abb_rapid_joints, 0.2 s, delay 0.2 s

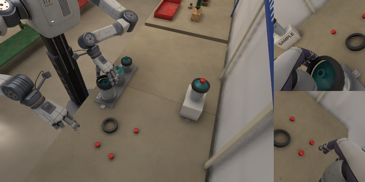R joints 60 69 -63 100 71 -55 15, 580 -350 1093, 0 0 -100, 96 29 0, 96, tips 15 -10 124, 24 104 125, 6 105 126, -9 40 66, -21 39 59. L joints 64 13 -82 106 28 -97 95, 500 -55 1051, 2 -10 -99, -99 -15 0, 94, tips 14 6 125, 20 -103 124, 4 -101 126, -12 -100 122, -28 -104 103. Torso joints 849. Base. Camera 1038 -412 1731, -41 47 -78, 76 65 -1
T_ROB_R: MoveAbsJ [60.2,68.7,-63.2,100.5,70.7,-54.7,14.9], vmax, fine, tool0;
T_ROB_R: g_MoveTo 96.0;
T_ROB_R: Set_thumb [15.3,-10.5,123.6];
T_ROB_R: Set_index [23.6,104.4,124.8];
T_ROB_R: Set_middle [6.0,104.7,125.7];
T_ROB_R: Set_ring [-9.5,40.2,66.2];
T_ROB_R: Set_little [-21.4,39.3,59.2];
T_ROB_L: MoveAbsJ [63.9,12.8,-82.1,106.3,28.0,-97.2,95.0], vmax, fine, tool0;
T_ROB_L: g_MoveTo 93.7;
T_ROB_L: Set_thumb [14.3,6.4,124.7];
T_ROB_L: Set_index [20.4,-103.3,124.4];
T_ROB_L: Set_middle [3.8,-101.5,125.6];
T_ROB_L: Set_ring [-12.0,-99.6,121.7];
T_ROB_L: Set_little [-28.5,-103.8,102.5];
Set_torso [849.0];
Set_base [0.0,0.0,0.0];

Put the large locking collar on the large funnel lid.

T_ROB_R: MoveAbsJ [60.3,68.6,-63.2,100.5,70.5,-54.8,15.0], vmax, fine, tool0;
T_ROB_R: Set_thumb [15.3,-10.9,123.8];
T_ROB_R: Set_index [23.3,105.1,124.8];
T_ROB_R: Set_middle [6.0,104.9,125.7];
T_ROB_R: Set_ring [-9.5,40.1,65.8];
T_ROB_R: Set_little [-21.2,39.3,59.1];
T_ROB_L: MoveAbsJ [63.4,12.3,-82.5,105.3,27.3,-96.7,94.9], vmax, fine, tool0;
T_ROB_L: g_MoveTo 79.0;
T_ROB_L: Set_thumb [15.0,-23.1,127.0];
T_ROB_L: Set_index [19.2,-87.9,127.2];
T_ROB_L: Set_middle [3.8,-88.5,126.1];
T_ROB_L: Set_ring [-12.0,-99.4,121.7];
T_ROB_L: Set_little [-28.5,-104.1,102.8];
